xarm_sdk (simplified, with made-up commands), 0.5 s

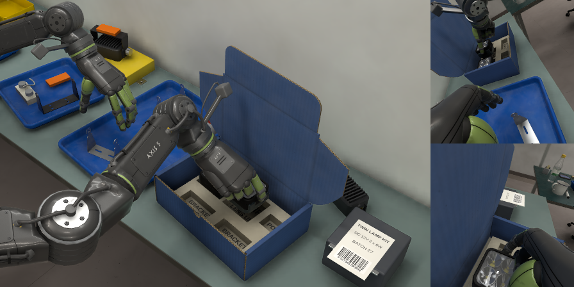R 713 -262 81, 40 7 -92, 15 -99 -1, 40, tips 16 9 125, 16 84 125, 6 45 63, -10 43 56, -22 42 50. L 559 64 109, -13 -5 -99, -47 88 2, 96, tips 15 9 124, 21 -102 125, 4 -102 126, -13 -103 122, -27 -98 105. Base. Camera 223 -862 913, 42 61 -68, 83 -56 1
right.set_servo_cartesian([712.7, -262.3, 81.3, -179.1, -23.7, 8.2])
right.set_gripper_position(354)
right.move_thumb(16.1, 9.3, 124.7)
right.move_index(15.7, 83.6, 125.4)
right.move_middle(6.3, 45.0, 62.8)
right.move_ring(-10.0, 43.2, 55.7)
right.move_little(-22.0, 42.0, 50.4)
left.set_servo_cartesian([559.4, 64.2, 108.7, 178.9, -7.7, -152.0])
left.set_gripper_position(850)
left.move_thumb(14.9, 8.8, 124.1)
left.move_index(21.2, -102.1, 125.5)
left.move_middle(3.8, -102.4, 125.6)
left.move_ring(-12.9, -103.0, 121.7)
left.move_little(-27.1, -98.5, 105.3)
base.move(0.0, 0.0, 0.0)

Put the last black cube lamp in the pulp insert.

right.set_servo_cartesian([712.4, -262.6, 67.1, -180.4, -23.7, 9.2])
right.set_gripper_position(221)
right.move_thumb(17.8, 39.4, 119.7)
right.move_index(18.1, 54.2, 119.5)
right.move_middle(6.3, 45.1, 62.8)
right.move_ring(-10.2, 43.4, 55.6)
right.move_little(-21.7, 42.0, 50.3)
left.set_servo_cartesian([559.3, 64.1, 108.7, 178.9, -7.8, -152.0])
left.set_gripper_position(847)
left.move_thumb(15.0, 8.5, 124.8)
left.move_index(21.2, -102.8, 124.8)
left.move_middle(3.8, -101.9, 125.5)
left.move_ring(-12.8, -103.2, 121.6)
left.move_little(-27.9, -101.8, 103.3)
